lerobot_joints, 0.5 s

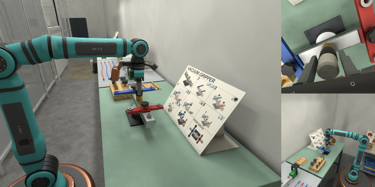R joints 18 -5 99 0 86 -164, 581 -172 167, 0 0 -100, -57 -82 0, 49. Camera 89 -813 513, 56 72 -41, 78 -62 -2
{"j1.pos": 18.4, "j2.pos": -4.8, "j3.pos": 98.9, "j4.pos": 0.2, "j5.pos": 85.8, "j6.pos": -163.7, "grip.pos": 44}

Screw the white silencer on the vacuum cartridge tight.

{"j1.pos": 18.5, "j2.pos": -4.8, "j3.pos": 98.8, "j4.pos": 0.3, "j5.pos": 86.0, "j6.pos": -163.9, "grip.pos": 9}
